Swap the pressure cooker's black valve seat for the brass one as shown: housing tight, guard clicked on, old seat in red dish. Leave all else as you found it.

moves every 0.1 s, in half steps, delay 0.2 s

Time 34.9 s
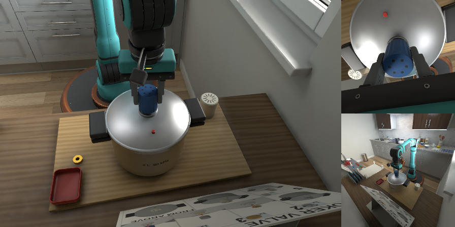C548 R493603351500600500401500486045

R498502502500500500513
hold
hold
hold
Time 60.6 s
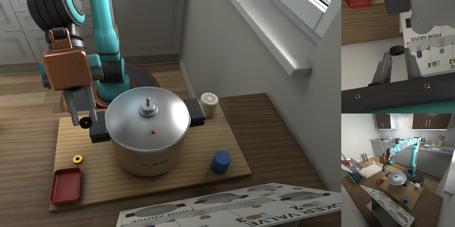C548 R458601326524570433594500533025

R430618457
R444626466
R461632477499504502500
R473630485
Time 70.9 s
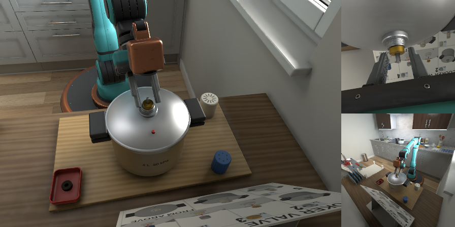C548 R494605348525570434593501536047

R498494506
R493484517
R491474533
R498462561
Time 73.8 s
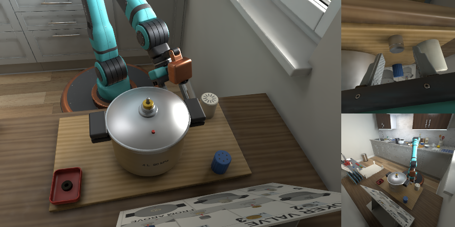C548 R517645388540573445581500559053

hold
R500500500
R500498500499500502460
R500498500499500502460
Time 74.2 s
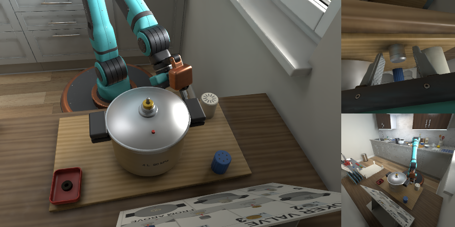C548 R517648387540573445581500559053

R499498502500500500460
R499498502500500500471
hold
hold
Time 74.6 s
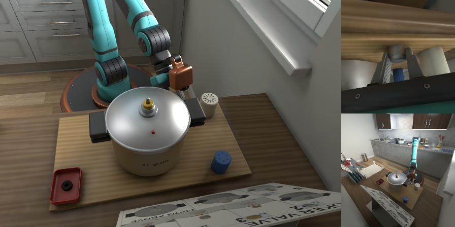C548 R517648387540573445581500559027

hold
R499478502
R499456502
R497416498498504499500
R493386492498506499500
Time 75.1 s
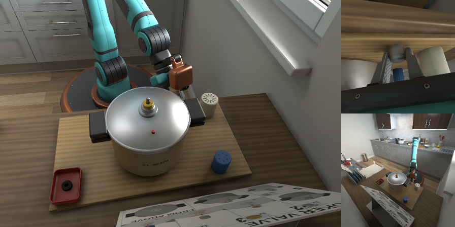C548 R517647387540573445581500559027

R489360487498510499500
R486348482500510500500
R485342480500512500500
R482340476500512500500
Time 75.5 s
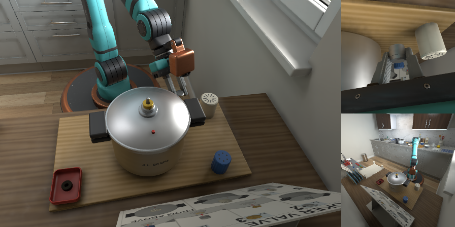C548 R516625385538573443583500555027

R476344467500514500500
R470350455500516500500
R456368434500518500500
R445388412498518499500
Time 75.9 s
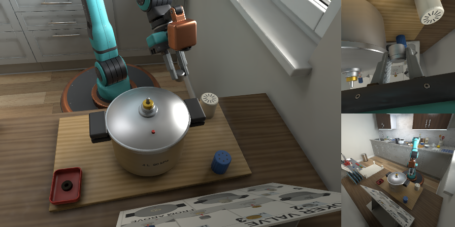C548 R512602380534574441587500549027

R432420392498518499500
R425450380498518499500
R422480377500516500500
R424504383500514500500
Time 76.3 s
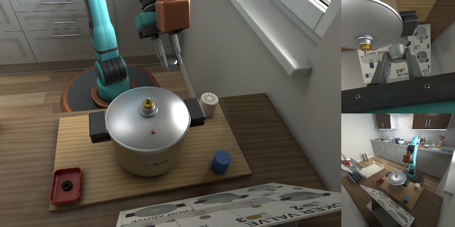C548 R503590364528573438591499541027

R441524411
R460536440497506501500
R479530472
hold
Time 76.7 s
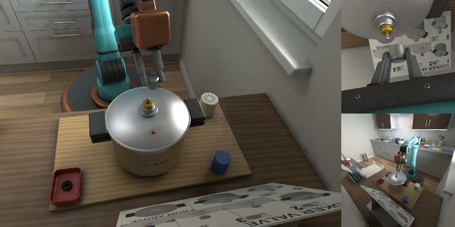C548 R494593350525574437593499537027

hold
hold
hold
R500506500
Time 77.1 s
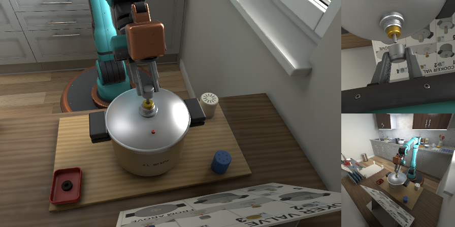C548 R493595349525573437593500536027

R500512500
R499520502
R499524502
R499526504
R499524502
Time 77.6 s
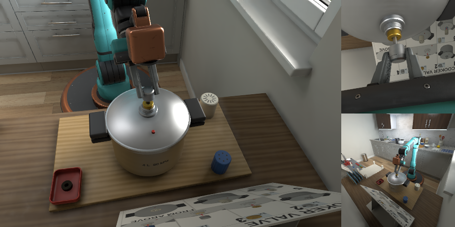C548 R494598349525573436593500536027

R500518500
hold
hold
hold
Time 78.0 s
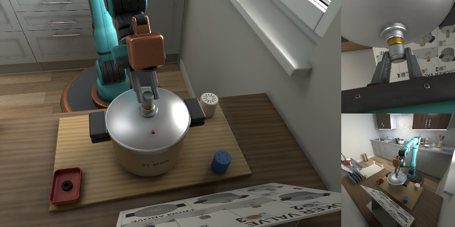C548 R493601349525573437593500536027

hold
R499500502500500500521
hold
hold
hold
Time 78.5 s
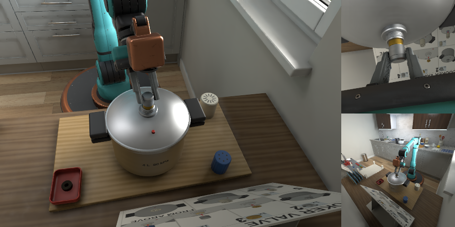C548 R493602348525573437593500536048

R496490509
R491476522
R491464529500496500500
R493454523500490504500
R504458500503478510500
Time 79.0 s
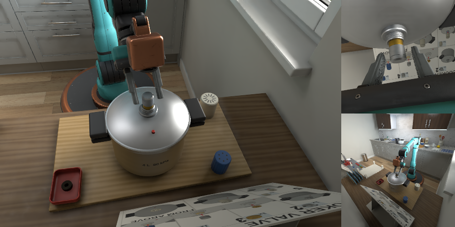C548 R493600350525573437593500536048

R520466467504468517500
R531474439506458520522
R538480423506454523500
R540482419508450523500
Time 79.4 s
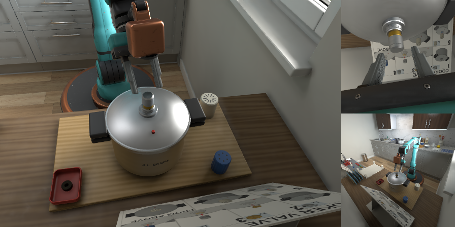C548 R495594348528576442587505549048

R540484423506450523500
R541490428508450523500
R543496434507450522500
R545502440507450524500
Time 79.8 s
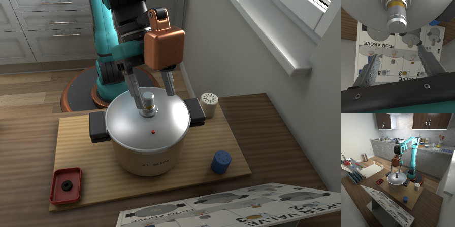C548 R500592337532581451573512567070

R547508448507450523500
R549516458508450524500
R551522464508450523500
R552530474508450523500
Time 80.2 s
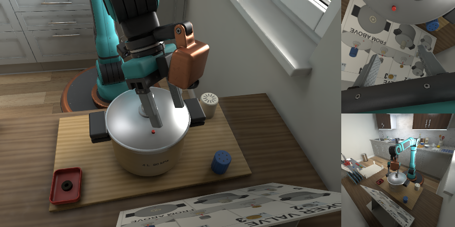C548 R508593327532588465548517586070

R552538480506450523500
R556546490507450523500
R558552497507450523500
R561560507507452523500
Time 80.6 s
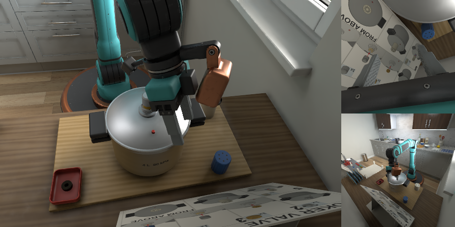C548 R515598323529592475525518595070

R561568517508452525500
R562576525508452525500
R564582530508450524500
R564584534508450525500
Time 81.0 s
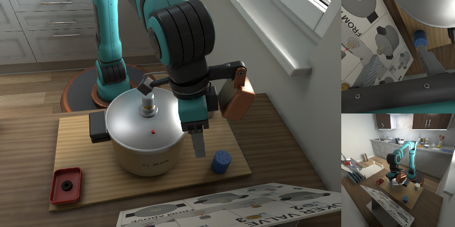C548 R525609324521597486494515599070

R566586535509450523500
R564586536507450524500
R565586535508452523500
R557576531508456520500
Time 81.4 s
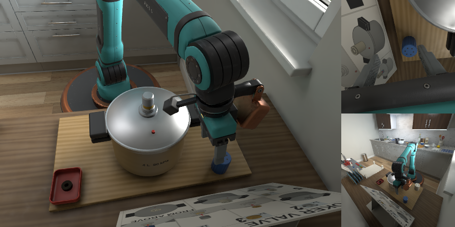C548 R535622329511599495467508594070

R546560524506466516500
R531540518505476512500
hold
R506508506
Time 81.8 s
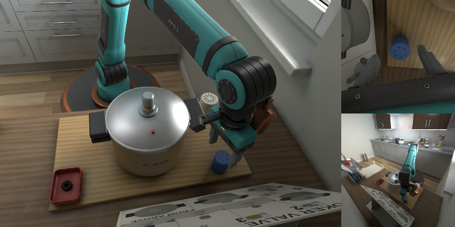C548 R542632333502600499449502586070

hold
hold
hold
R499516502
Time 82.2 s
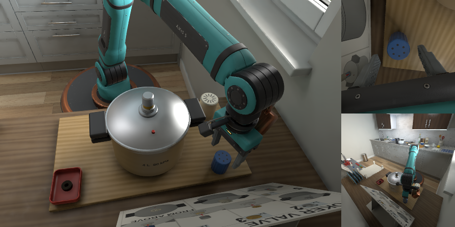C548 R544634334500600500445500584070

R499534502
R497558501
R497568501
R497560501
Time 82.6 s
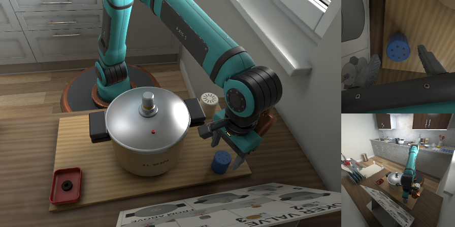C548 R544638334500600500445500584070

R497544501
R499524502
hold
R498502503
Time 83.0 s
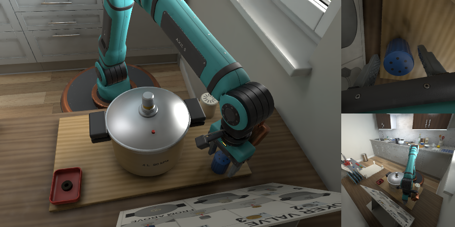C548 R544647334500600500445500584070

R498498503500500500460
R499498502500500500460
R499496502500500500460
R499498502500500500460
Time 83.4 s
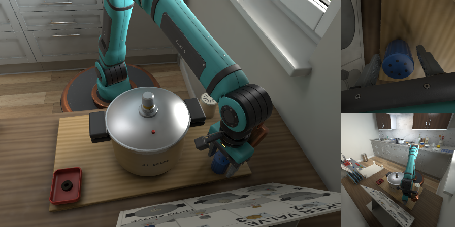C548 R543647334500600500445500584045

R499498502498500499490
R497498501498500499490
R497498501500500500490
hold
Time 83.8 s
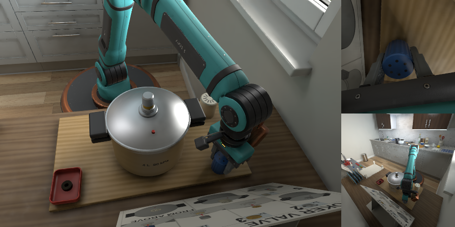C548 R543647334500600500445500584045

hold
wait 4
R499480502
R498458503
R490424505498508499500
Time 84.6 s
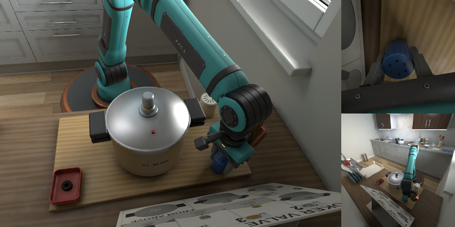C548 R543647334500600500445500584045

R481396507498516499500
R470374509500526500500
R461364514500534500500
R457358515500538500500
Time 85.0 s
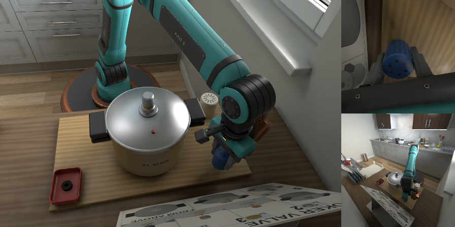C548 R542637334500600500449500586045

R453356517500540500500
R452356518500540500500
R450358517500540500500
R443362519500542500500
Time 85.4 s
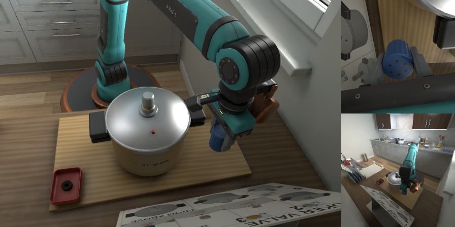C548 R536616336500600500467500594045

R434368524500546500500
R419384528500548500500
R404398534500550500500
R391422539500550500500
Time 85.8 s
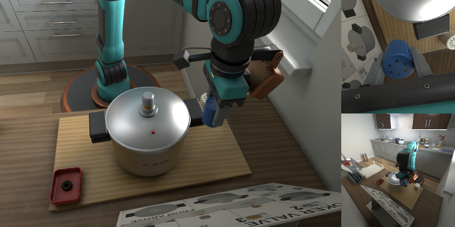C548 R527595339500600500489500599045

R379448542500550500500
R372474543502548500500
R372492544500544500500
R393506536500536500500
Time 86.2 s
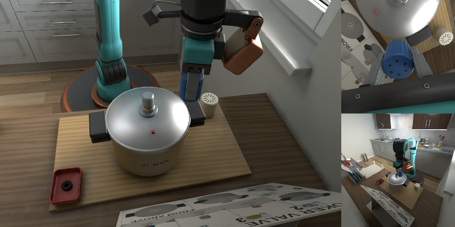C548 R511584344501600500515500599045

R418510529500526500500
R449508519501516502500
hold
hold
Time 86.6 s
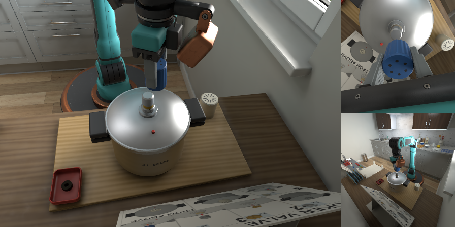C548 R495584350501600500534500594045

hold
hold
R501512502
R501528502
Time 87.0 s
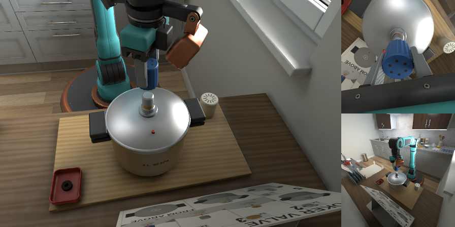C548 R493585350500600500536500593045

R501540502
R500542504
R500536504
R500530504
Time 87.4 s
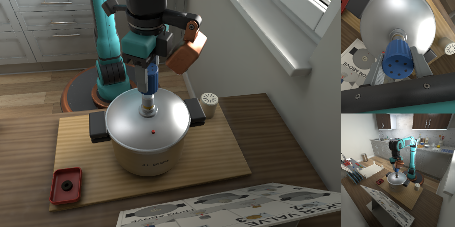C548 R493591350500600500536500593045

R501530502
R501536502
R501544502
R499550503
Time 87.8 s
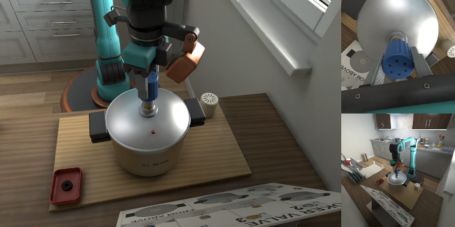C548 R493595351500600500536500593045

R499546503
R499536503
R499522503
hold
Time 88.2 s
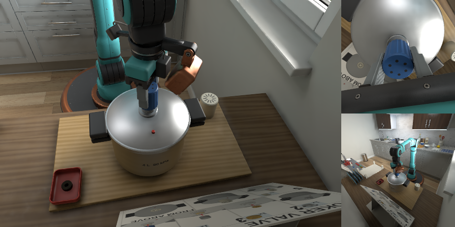C548 R493603351500600500536499593045

hold
hold
R501502502500546500500
R501502502500592500500
R501502502500634500500
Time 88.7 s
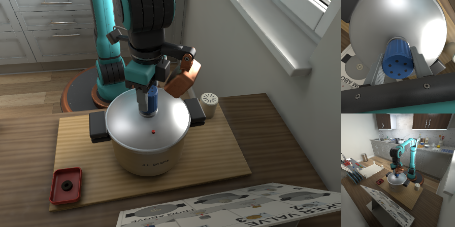C548 R493604350500600500536500593045

R501500502500652500500
R501500502500658500500
R500500503500660500500
R501500503500660500500
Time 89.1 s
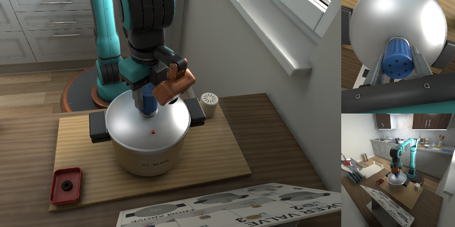C548 R493604350500600500585500553045

R501500502500660500500
R502500502502660500500
R503500504502660500500
R503500503502660499500
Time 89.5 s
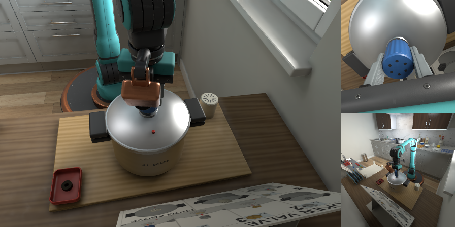C548 R493604350500600500593500463045

R502500503502660499500
R503500503501660499500
R503500502501660498500
R504500501501662498500
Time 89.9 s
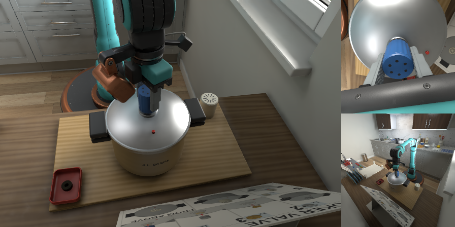C548 R493604350500600500535500406045

R504500503500662498500
R504498502500662498500
R502498501499652498500
R503498501499614498500
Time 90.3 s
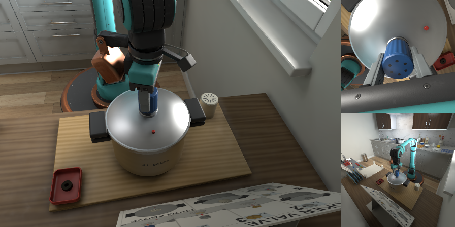C548 R493604351500600500463500407045

hold
hold
hold
hold
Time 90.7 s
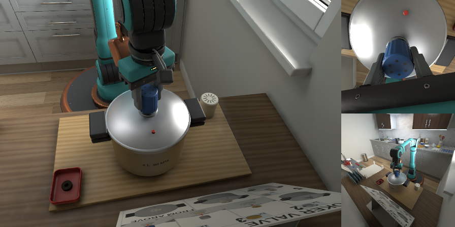C548 R493604351500600500419500442045

hold
R503498502499502497513
hold
R502498501
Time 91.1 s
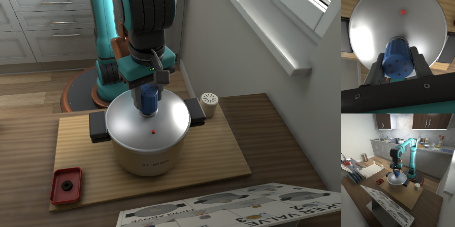C548 R493604351500600500417500444046

hold
R499496502500492500500
R499498502500454500500
R501498503499408502500
